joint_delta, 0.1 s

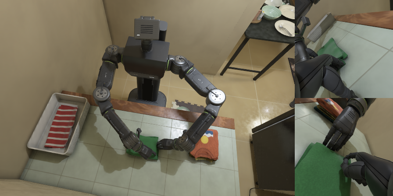R joints 89 2 -97 54 108 -51 -26, 597 110 884, -1 -3 -100, 30 95 -3, 0, tips 28 66 79, 24 92 101, 4 34 54, -9 31 50, -19 31 46. L joints 97 51 -108 84 126 -64 -71, 528 225 878, 0 8 -100, 4 100 8, 81, tips 13 8 104, 18 -87 105, 3 -87 105, -11 -87 102, -24 -86 87. Torso joints 645. Base. Camera 760 122 1909, -46 -7 -89, -18 98 2

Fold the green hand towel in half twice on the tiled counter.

R511508502513500494511500t500500500i500500500m500500500r500500500l500500500 L500498498499497500502500t500500500i500500500m500501501r500500500l500500500 B500500500
